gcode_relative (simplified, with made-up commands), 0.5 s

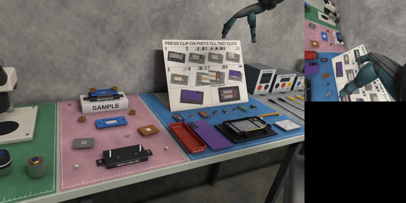R 424 -263 317, 0 0 -100, 100 0 0, 81, tips 13 -10 103, 18 89 104, 3 90 105. Base. Camera 273 518 407, 47 -77 -43, -83 -55 7

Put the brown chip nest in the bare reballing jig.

G91 G1 X1.1 Y0.9 Z-0.2 A-0.1 B0.0 C0.0 S80.6
M100 (base) 75.3 118.2 -5.1
